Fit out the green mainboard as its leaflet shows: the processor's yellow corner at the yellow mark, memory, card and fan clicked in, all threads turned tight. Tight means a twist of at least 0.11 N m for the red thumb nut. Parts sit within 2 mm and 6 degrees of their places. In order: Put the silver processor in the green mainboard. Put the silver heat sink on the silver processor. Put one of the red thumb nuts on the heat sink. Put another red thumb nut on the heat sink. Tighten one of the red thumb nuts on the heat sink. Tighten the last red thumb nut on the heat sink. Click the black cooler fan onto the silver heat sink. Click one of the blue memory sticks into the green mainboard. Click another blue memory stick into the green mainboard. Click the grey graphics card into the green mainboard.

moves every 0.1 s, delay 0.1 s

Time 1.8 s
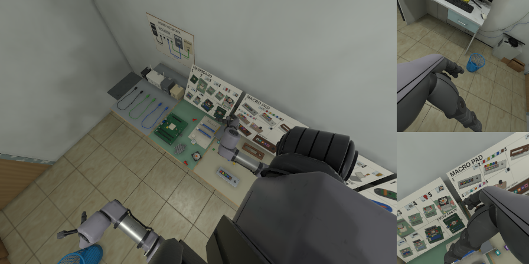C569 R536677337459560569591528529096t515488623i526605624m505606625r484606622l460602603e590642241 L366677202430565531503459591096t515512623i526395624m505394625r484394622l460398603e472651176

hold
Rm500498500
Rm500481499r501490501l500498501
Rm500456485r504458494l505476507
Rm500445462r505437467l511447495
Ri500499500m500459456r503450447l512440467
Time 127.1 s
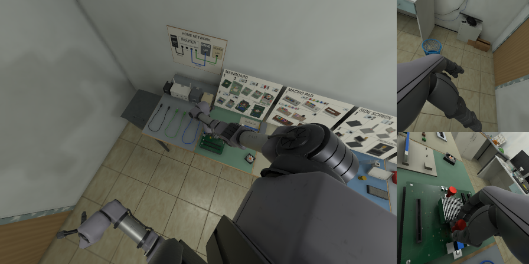C568 R523730341500600500549500413026t515526625i522567625m505567625r489540566l473538559e540641301 L370676206430565531503459591096t515512623i526395624m505394625r484394622l460398603e476651181

R501500500500501500500t500501500
R500500500501502500500t500505500i500497501m500497501
R500500500501503500500t500506500i500496501m500496501
R500500500500503500500t500505500i500495500m500495500
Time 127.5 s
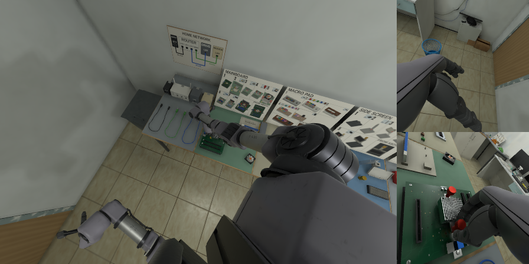C568 R523730341500600500548500412024t515527625i522566625m505567625r489540566l473538559e540641301 L370676206430565531503459591096t515512623i526395624m505394625r484394622l460398603e476651180

R501500500500507500500t500505500i499494500m500494500
R500500500500513500500t501506498i500495498m500497498
R500500500500521500500t502520493i499489496m500491496r500500498l500500498
R500500500500531500500t504532486i499484494m500486493r500500497
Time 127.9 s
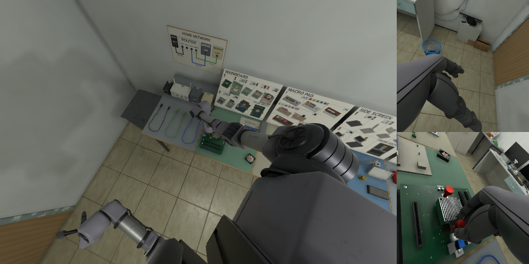C568 R523730341500600501534500406016t515531625i522562626m505562625r489540566l473538559e543641303 L371676206430565531503459591096t515512623i526395624m505394625r484394622l460398603e476651180

R501500500500542500500t505535484i499482493m500485493l500500497
R501499500500550501500i498481492m500484492r500500497
R500499500500555501500r500500497l500500498
R500499500500555501500l500500498
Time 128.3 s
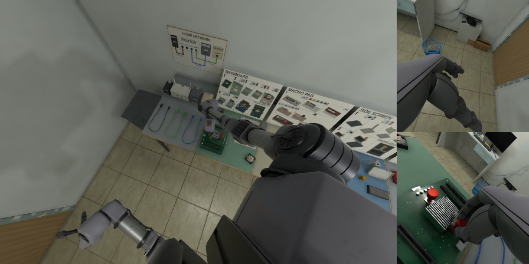C568 R523730346501600501472501404013t514533624i522561625m505561625r489541562l473538556e562642309 L373677208430565529501459591096t515512623i526395624m505394625r484394622l460398603e480651185

R500499500500555501500t505534483r500500497l500500498
R500499500500556501500
R499499500501556501500t505533485i498481493r500501497l500501498
R499499500501554501500
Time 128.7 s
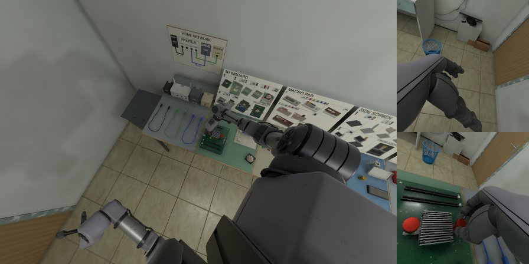C568 R524730340502600500414501448013t514534624i522561625m505561625r489541559l473538554e580641298 L370676206430565531503459591096t515512623i526395624m505394625r484394622l460398603e476651180

R499500500501553501500
R499500500502550501500t505530486i499483493m500486493r500501499l500501498
R500499501502545500500t505529487m500487494r500501499
R500499501501544500500t504525490i499485495m500489495r500501499l500501499
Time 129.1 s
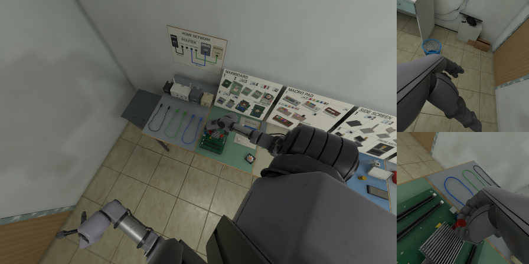C568 R524730340501600499405501531013t514533624i522561626m505561625r488542557l472539551e592643278 L370676206430565531503459591096t515512623i526395624m505394625r484394622l460398603e476651181

R499499501501541500500t504528488i499484494m500487494r500501499
R499499501502540500500t504526490i499485495m500488495
R499499501502542500500t503523491i499486495m500490496
R499499502501538500500t504525490i499485495m500488495
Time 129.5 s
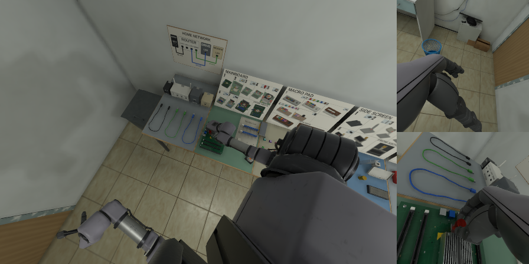C568 R523730340500600499435501576013t515533624i522562626m505561625r488543556l472540551e587646267 L370676206430565531503459591096t515512623i526395624m505394625r484394622l460398603e476650181

R500499502501529500500t504520493i499488496m500491496
R500499502501521500500t505522492m500490496
R501499502501518499500t506525490i499488495m500489495
R501499502500518499500t507527489i499486495m500487495
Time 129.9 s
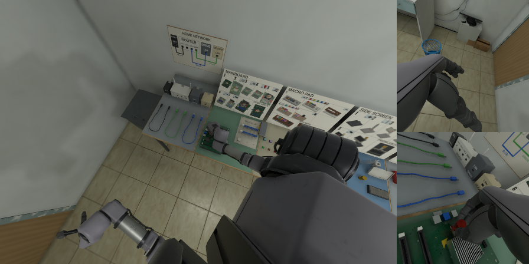C568 R522730345500600500475500597014t512532624i522561625m505562625r488543556l472540551e580649268 L373677208429565529501460591096t515512623i526395624m505394625r484394622l460398603e480651185

R501499502500518500500t508530487i499485494m500486493
R501499502500519500500t508531486i499484494
R501499501500519500500t509531486
R501499501500518499500
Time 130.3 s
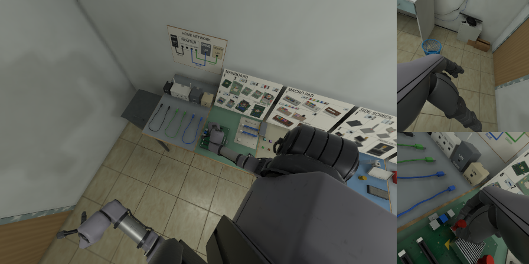C568 R523730340500600500501500600013t512533624i522560625m505561625r488543556l472540551e574650261 L370676206430565531503460591096t515512623i526395624m505394625r484394622l460398603e476651181

R502499501500518499500i499485494
R502499501500519500500t510530487m500486494
R501500500500500500500
hold
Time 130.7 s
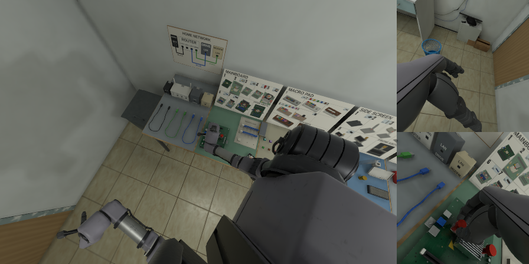C568 R522730346500600500525500597013t511533624i522560625m505561625r488543556l472540551e569651268 L373676208429564529501459591096t515512623i526395624m505394625r484394622l460398603e480651185

hold
hold
hold
R501500501500501500500t510529487m500488494
R501499501500505500500t510528488i499486494
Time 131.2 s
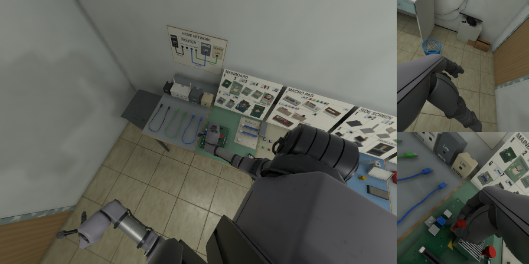C568 R523730340500600500521500598013t513533624i522560625m505561625r488543556l472540551e570651261 L370676206430565531503459591096t515512623i526395624m505394625r484394622l460398603e476651180

R501499501500509500500i499486495m500488495
R501499502500511499500
R501499501500511499500t510529488
R501499501500511500500
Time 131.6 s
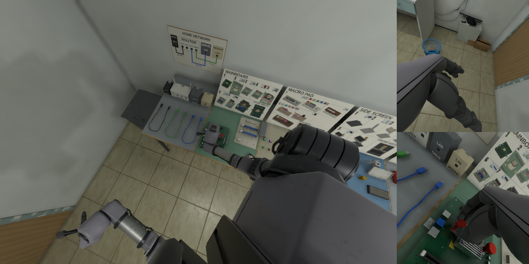C568 R523730340500600500533500595013t513533624i522560625m505561625r488543556l472540551e566651262 L370676206430565531503460591096t515512623i526395624m505394625r484394622l460398603e476651181

R501499501500511500500t510528489
R501499501500507500500
R501499501500503500500t510526489i499487495m500489495
hold
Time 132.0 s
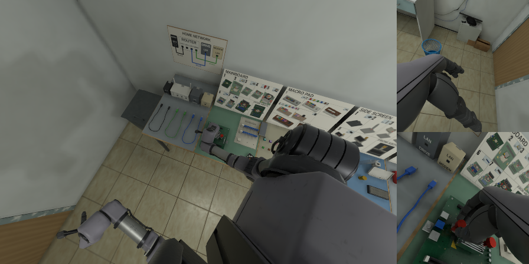C568 R522730346500600500541500591013t513533624i522560625m505561625r488543556l472540551e565652269 L373677208429564529501459591096t515512623i526395624m505394625r484394622l460398603e480651185

Rt510525490i499488496
Rt508520493i499491497m500492496
R501498501t503507498i500497499m500497499
Rt499500500i500501500m500501500
R501498501t499500500
R501497501t500500499i500501500m500501500
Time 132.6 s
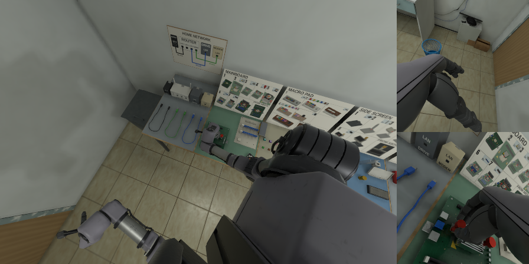C568 R523730341500600500543500590016t513531625i522561625m505562625r488543556l472540551e564651262 L370676206430565531503459591096t515512623i526395624m505394625r484394622l460398603e476651181

R500496500m500501500
R500495500t500499500i500503500m500503500
R500492500t501495500i501506500m500507500r500499503l500499502
R500490500t501494500i501506500r500497506l500498505
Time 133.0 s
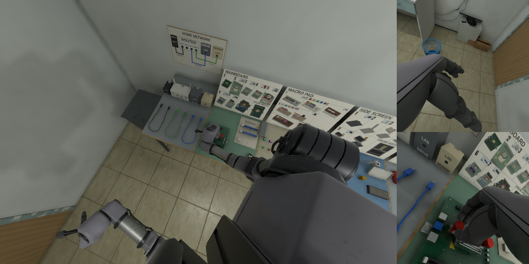C568 R523728341500600500544500590019t513529624i522563626m505563625r488543556l472540551e565651262 L370676206430565531503459591096t515512623i526395624m505394625r484394622l460398603e476651180

R500490500r500497507l501498506
R500492500t501499500i500502500r500499506l500499505
R500495500r500500504l500500503
Rr500500503l500500502
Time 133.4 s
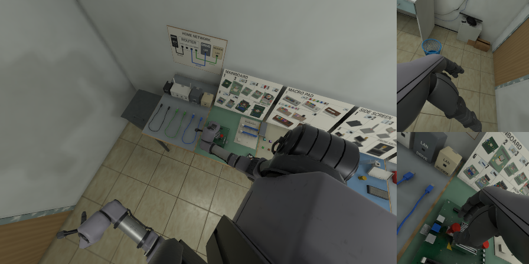C568 R523724341500600500544500590030t514524624i522569626m505569625r489540563l473538557e566651261 L370676206430565531503459591096t515512623i526395624m505394625r484394622l460398603e476651180

hold
hold
R500487500t500497500i500504500m500503500
R500474500t500493500i501507500m500507500
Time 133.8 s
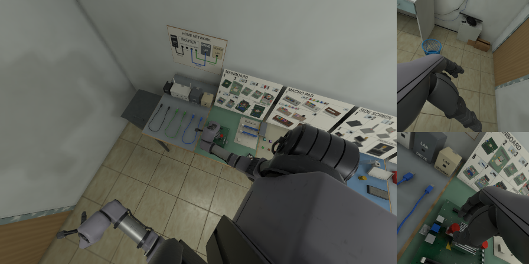C568 R523723341500600500544500590030t515524624i522569626m505570625r489540566l473538559e566651261 L370676206430565531503459591096t515512623i526395624m505394625r484394622l460398603e476651180

R500473500t500490500i501510500m500510500
R500479500t500489500i501510500m500511500
R500489500t500489500i501511500m500511500
Rt500489500i501511500m500511500
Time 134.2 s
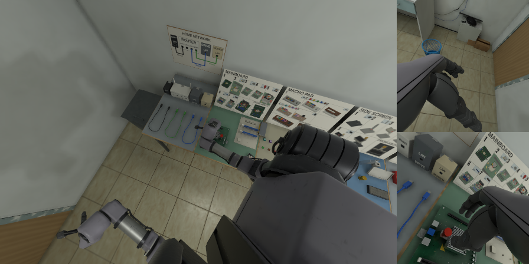C568 R523712341500600500544500590053t515513624i524581626m505581625r489540566l473538559e568651260 L370676206430565531503459591096t515512623i526395624m505394625r484394622l460398603e476651180

Rt500491500i501508500m500508500
hold
Ri500502500
hold
B493504500
